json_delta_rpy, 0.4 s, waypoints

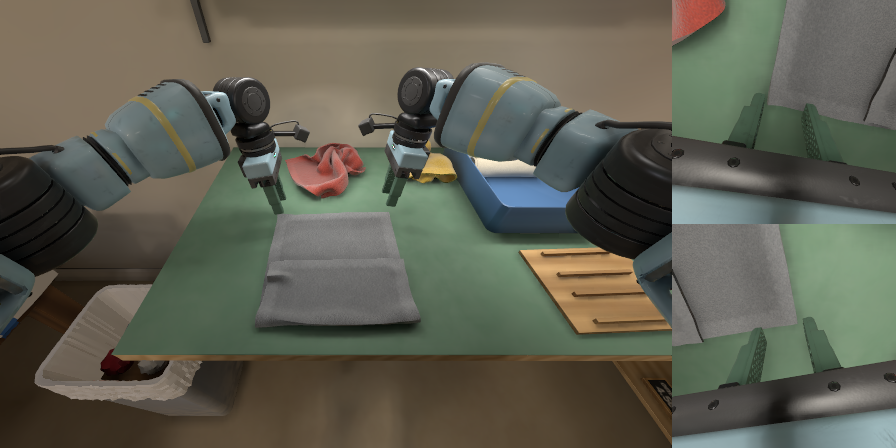R 665 -119 67, -9 16 -98, 100 4 -8, 40. L 650 125 58, -8 -15 -99, -99 -6 9, 40. Base. Head 0 45. Camera 225 0 414, 71 0 -71, 0 -100 0

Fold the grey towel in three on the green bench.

{"right": {"position": {"x": 5.1, "y": 5.1, "z": -2.0}, "rotation": {"roll": -1.2, "pitch": -1.5, "yaw": 0.0}}, "left": {"position": {"x": 5.1, "y": -4.5, "z": -2.4}, "rotation": {"roll": 1.2, "pitch": -1.8, "yaw": -0.3}}, "base": {"forward": 0.1, "left": 0.0, "turn_left": 0.0}, "head": {"pan": 0.0, "tilt": -0.1}}
